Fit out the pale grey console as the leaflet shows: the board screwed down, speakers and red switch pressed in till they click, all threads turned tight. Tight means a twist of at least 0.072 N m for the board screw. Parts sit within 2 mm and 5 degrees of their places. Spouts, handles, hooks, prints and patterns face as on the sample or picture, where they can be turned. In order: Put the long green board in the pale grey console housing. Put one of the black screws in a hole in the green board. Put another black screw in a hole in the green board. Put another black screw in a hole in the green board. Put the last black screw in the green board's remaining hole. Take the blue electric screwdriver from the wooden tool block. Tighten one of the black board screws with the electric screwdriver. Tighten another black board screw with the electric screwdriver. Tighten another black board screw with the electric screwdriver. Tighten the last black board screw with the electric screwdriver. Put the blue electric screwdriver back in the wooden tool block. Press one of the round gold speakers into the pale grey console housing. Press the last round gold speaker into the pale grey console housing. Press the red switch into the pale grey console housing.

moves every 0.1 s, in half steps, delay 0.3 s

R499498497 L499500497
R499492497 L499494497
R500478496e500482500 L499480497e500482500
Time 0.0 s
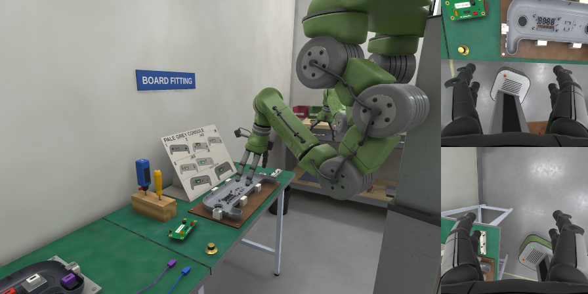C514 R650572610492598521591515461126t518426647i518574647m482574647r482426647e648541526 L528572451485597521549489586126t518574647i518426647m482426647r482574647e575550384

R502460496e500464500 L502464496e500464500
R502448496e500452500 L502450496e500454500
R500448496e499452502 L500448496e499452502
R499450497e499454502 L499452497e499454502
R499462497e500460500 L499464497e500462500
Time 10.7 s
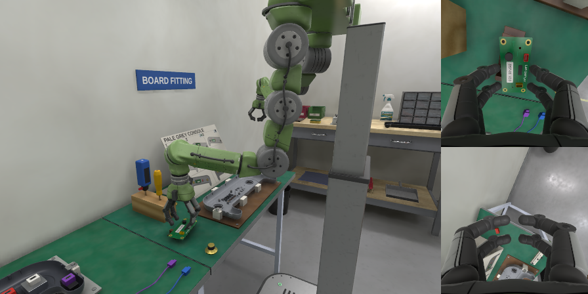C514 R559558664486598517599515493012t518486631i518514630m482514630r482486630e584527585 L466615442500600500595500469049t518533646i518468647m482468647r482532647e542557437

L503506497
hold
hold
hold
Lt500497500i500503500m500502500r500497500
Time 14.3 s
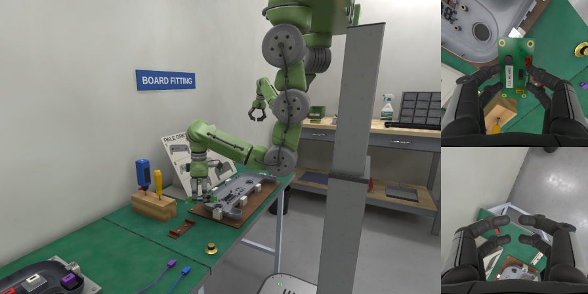C514 R559558664486598517599515493012t518486631i518514630m482514630r482486630e584527585 L481601465500600499500499400040t518527647i518472647m482471647r482530647e550556436

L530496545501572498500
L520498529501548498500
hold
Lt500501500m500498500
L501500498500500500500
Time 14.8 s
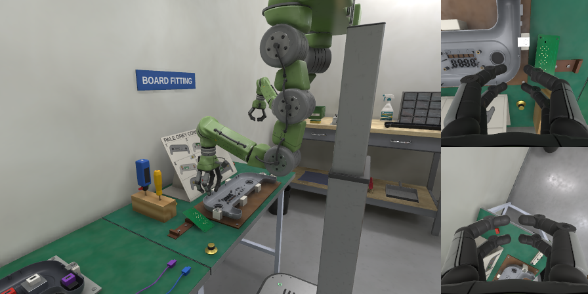C514 R559558664486598517599515493012t518486631i518514630m482514630r482486630e584527585 L489600477500600499439499421030t518524647i518477646m482478646r482522646e550555435

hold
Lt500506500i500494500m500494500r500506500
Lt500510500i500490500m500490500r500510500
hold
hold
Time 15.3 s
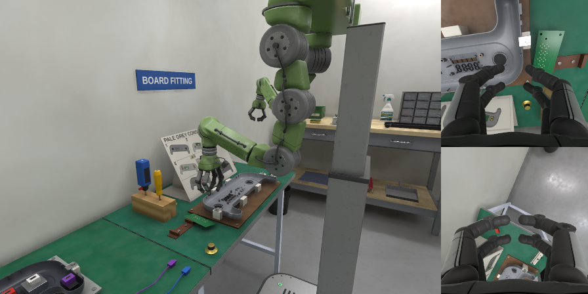C514 R559558664486598517599515493012t518486631i518514630m482514630r482486630e584527585 L489601478500600499436499423035t518525647i518475647m482475647r482525647e550555435

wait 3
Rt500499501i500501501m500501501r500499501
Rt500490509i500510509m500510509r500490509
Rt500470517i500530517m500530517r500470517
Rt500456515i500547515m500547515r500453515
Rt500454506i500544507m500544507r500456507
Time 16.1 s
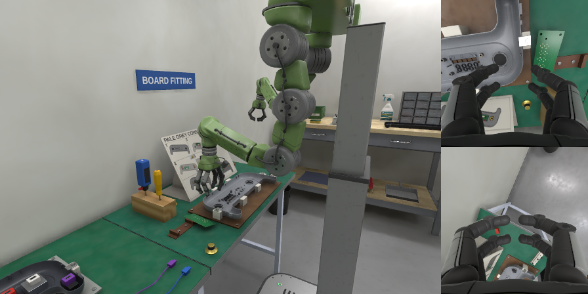C514 R559558664486598517599515493012t518486631i518514631m482514631r482486631e584527585 L489600478500600499436499423054t518535647i518465647m482465647r482535647e550555435

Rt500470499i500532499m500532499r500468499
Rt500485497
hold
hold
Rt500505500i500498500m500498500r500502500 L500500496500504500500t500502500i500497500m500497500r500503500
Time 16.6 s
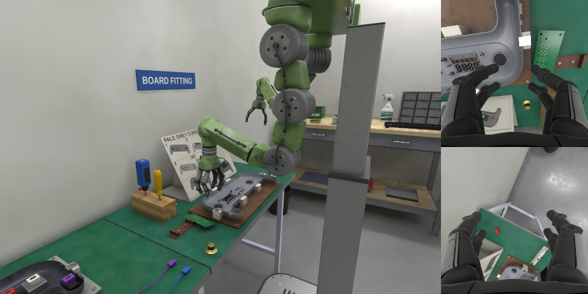C514 R559558664486598517599515493121t518431648i518568648m482568648r482432648e584527585 L489600478500600499436499423054t518535647i518465647m482465647r482535647e550555435

Rt500514500i500492500m500492500r500508500 L499502493500508500500t500508500i500492500m500492500r500508500
Ri500488500m500488500r500512500 L499504488497516501500t500513500i500487500m500487500r500513500
Rt500509500i500489500m500489500r500511500 L499504484497524501500t500516500i500483500m500483500r500517500
Rt500505500i500490500m500490500r500510500 L497502479496534500500t500517500i500482500m500482500r500518500
Rt500504500i500489500m500489500r500511500 L496502476496540500500t500518500i500482500m500482500r500518500
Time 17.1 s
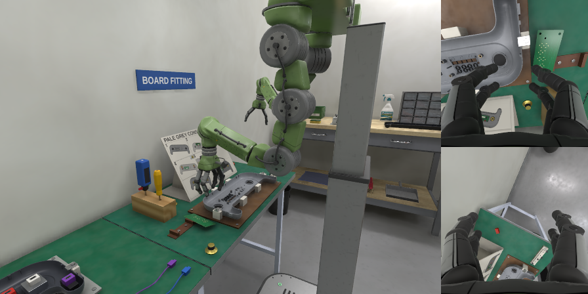C514 R559558664486598517599515493121t518433647i518570647m482570647r482430647e584527585 L489601478500600499434499425059t518538647i518462647m482462647r482538647e550555435

Rt500504500i500489500m500489500r500511500 L494502475493544501500t500517499i500482499m500482499r500518499
Rt500505500i500490500m500490500r500510500 L494502475493546501500t500512500i500485499m500485499r500515499
Rt500507500i500489500m500489500r500511500 L492502474493548501500t500507500
Rt500508500i500489500m500489500r500511500 L492502474493548501500t500505500m500496500
Rt500508500i500489500m500489500r500511500 L491502476491546500500t500502500
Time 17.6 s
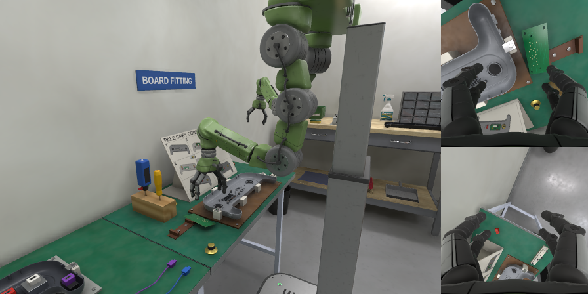C514 R559558664486598517599515493092t518445647i518552647m482552647r482448647e584527585 L488602473498600495414496449114t518565647i518435647m482435647r482565647e552555434

Rt500508500i500490500m500490500r500510500 L491502476491546500500t500501500
Rt500508500i500495500m500495500r500505500 L491504476492546499500
Rt500509500i500496500m500496500r500504500 L490506478492546499500
Rt500503500i500493499m500493499r500507499 L488508477491546500500
Rt500513497i500477494m500477494r500523494 L488508477489546499500
